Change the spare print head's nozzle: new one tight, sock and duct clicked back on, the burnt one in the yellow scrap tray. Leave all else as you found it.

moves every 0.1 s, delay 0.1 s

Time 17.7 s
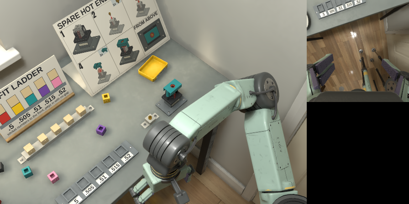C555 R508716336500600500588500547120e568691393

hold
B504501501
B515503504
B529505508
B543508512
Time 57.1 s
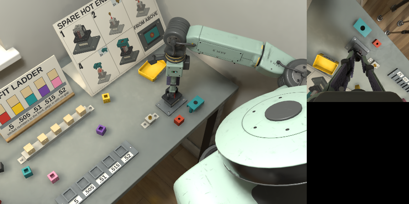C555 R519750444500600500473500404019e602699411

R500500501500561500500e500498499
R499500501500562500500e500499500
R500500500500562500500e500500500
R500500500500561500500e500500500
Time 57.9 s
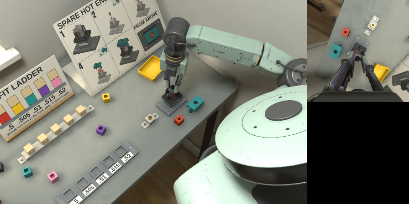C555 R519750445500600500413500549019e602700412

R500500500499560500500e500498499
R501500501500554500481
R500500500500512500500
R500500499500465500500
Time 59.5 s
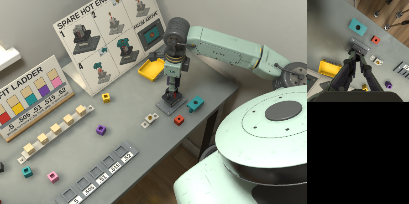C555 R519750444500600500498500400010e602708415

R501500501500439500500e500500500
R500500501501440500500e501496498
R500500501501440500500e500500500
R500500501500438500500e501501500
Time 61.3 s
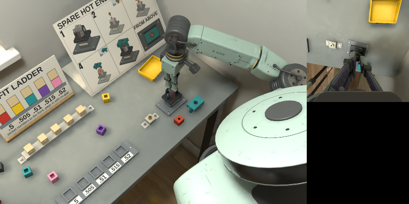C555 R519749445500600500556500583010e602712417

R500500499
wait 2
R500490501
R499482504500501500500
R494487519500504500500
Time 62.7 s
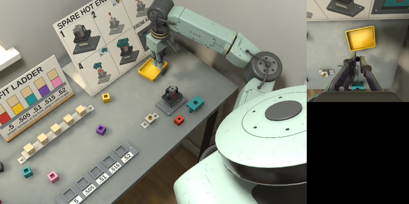C555 R506757477500600499575501566010e579714431

R491511519502505500500
R495505510
hold
hold
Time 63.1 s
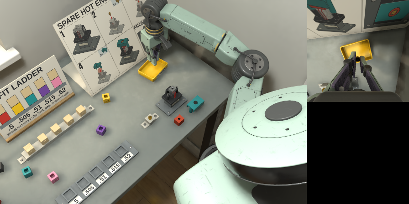C555 R503761484500600500579500561010e575715433

hold
R498510501
R495519501
R496521501
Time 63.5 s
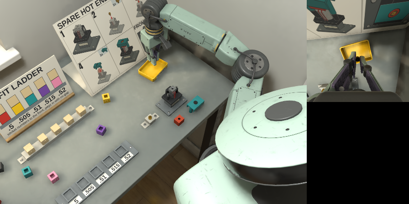C555 R502763484500600500579499561010e575717433

R498516500
R500512500500500501500
R500510500
hold
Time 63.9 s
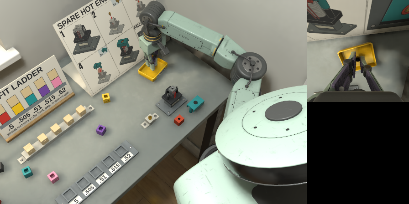C555 R501770484500600500579500561010e575720433

R500501500
hold
hold
R500500500500500500514
hold
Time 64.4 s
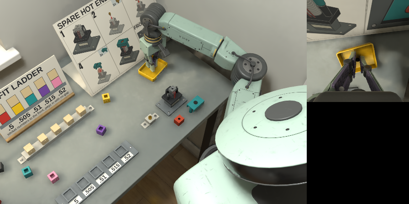C555 R501771484500600500579500561010e575720433

hold
hold
hold
hold
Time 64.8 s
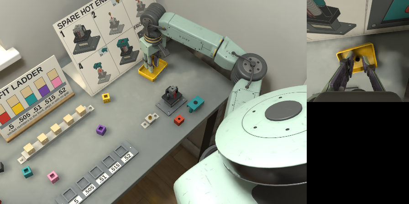C555 R501771484500600500579500561024e575720433

R500493500
R500479500
R499469491500498500500
R499468477500496500500
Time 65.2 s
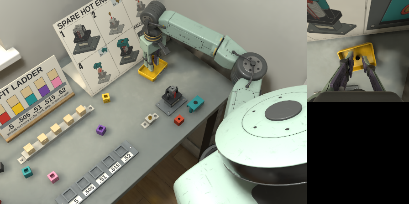C555 R501765484499600500579500562024e575717433

R499477462500494500500
R499491451499492499500
R499502446499491499500
R498506444499490500500e518499492
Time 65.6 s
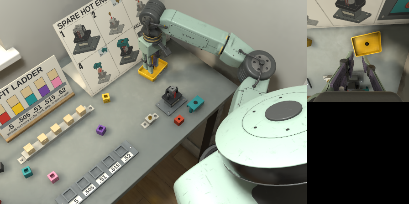C555 R501758467500600501572499569024e582713429

R499505444499490500500
R499505444499490500500
R498505445499491500500
R498505447498491500500
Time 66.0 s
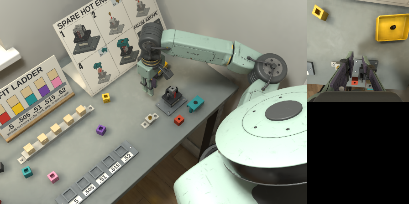C555 R500760443500600501561499579024e588713427

R498504454498492500500
R499503466499494500500
R500502479
R500501491499499500500
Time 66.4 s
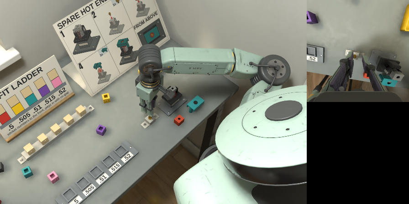C555 R499761426500600501553499585024e589713426

hold
hold
hold
R500510501
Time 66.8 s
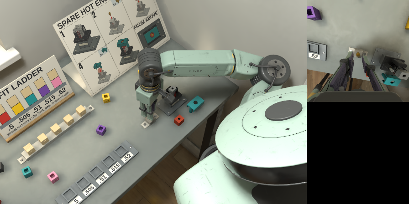C555 R499761425500600500553500585024e589713426

R500518501
R500520501
R500516500
R500509500
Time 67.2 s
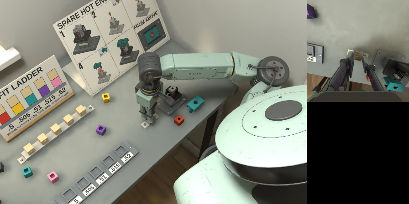C555 R499768425500600500553500585024e589717427

R500503500
hold
R500500501500500500476
hold
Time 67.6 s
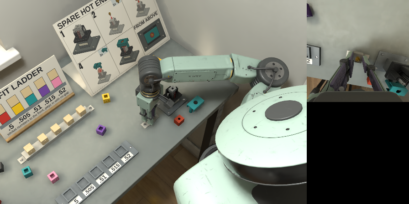C555 R499770425500600500553500585024e589717427

hold
hold
hold
hold
hold
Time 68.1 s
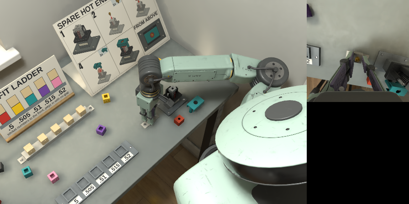C555 R499770425500600500553500585017e589717427

hold
hold
hold
hold
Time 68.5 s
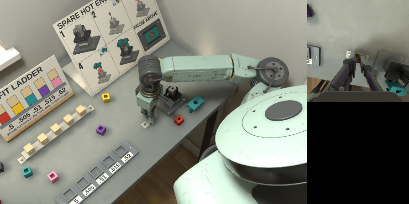C555 R499770425500600500553500585010e589717427

hold
hold
hold
R500492500
R500482500
